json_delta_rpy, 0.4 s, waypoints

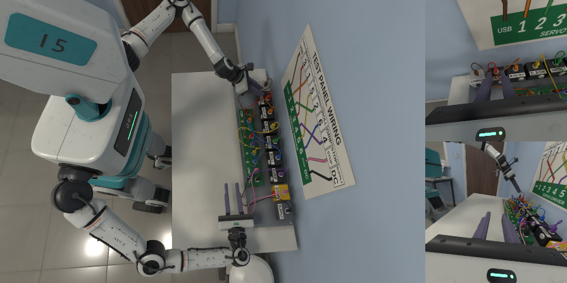R 503 -93 125, -22 96 -17, 98 22 0, 33. L 577 373 140, 69 16 -71, 22 -98 0, 24. Base. Camera 446 -267 1069, -5 35 -93, 99 16 1

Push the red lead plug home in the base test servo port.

{"right": {"position": {"x": -0.3, "y": -0.1, "z": -0.4}, "rotation": {"roll": 0.0, "pitch": 0.0, "yaw": 0.1}}, "left": {"position": {"x": 17.3, "y": 5.7, "z": -15.5}, "rotation": {"roll": -0.2, "pitch": 1.4, "yaw": 0.1}}}
